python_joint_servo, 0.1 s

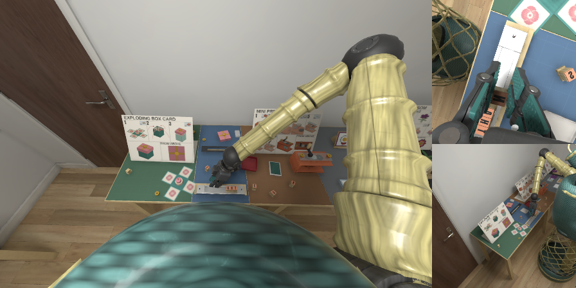R joints 109 22 39 133 -112 -27 21, 441 14 103, -8 33 -94, 100 5 -7, 21. Torso joints 776. Base. Camera 125 2 819, 62 1 -78, 2 -100 0
arm.servo_j([1.904, 0.386, 0.682, 2.320, -1.963, -0.466, 0.372])
arm.gripper.move(0.021)
torso.move(0.776)
base.move(0.000, 0.000, 0.000)

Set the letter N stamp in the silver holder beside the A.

arm.servo_j([1.883, 0.430, 0.606, 2.288, -1.864, -0.329, 0.261])
arm.gripper.move(0.016)
torso.move(0.779)
